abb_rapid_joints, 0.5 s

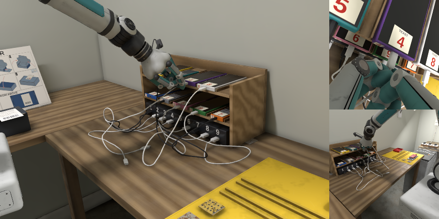R joints -12 12 111 139 -23 -29, 687 66 172, 65 -13 -75, -24 -97 -5, 4, tips 0 -2 139, -21 7 91, 5 12 147, 15 3 115, 9 -7 117. Torso joints 549. Base. Camera 165 -794 459, 45 83 -34, 86 -50 -7
MoveAbsJ [-11.8,12.3,111.0,138.6,-22.8,-29.3], vmax, fine, tool0;
g_MoveTo 3.9;
Set_thumb [0.0,-2.4,139.4];
Set_index [-21.1,7.1,90.6];
Set_middle [4.7,11.7,147.5];
Set_ring [14.5,2.9,114.7];
Set_little [9.0,-6.8,116.6];
Set_torso [548.5];
Set_base [0.0,0.0,0.0];

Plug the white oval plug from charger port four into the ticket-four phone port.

MoveAbsJ [-11.6,12.0,111.2,139.5,-22.4,-29.9], vmax, fine, tool0;
g_MoveTo 7.9;
Set_thumb [0.0,-7.5,140.9];
Set_index [-19.9,6.7,92.3];
Set_middle [7.1,13.7,147.7];
Set_ring [13.6,-2.2,110.7];
Set_little [11.1,-1.8,111.5];
Set_base [-0.3,0.0,0.0];
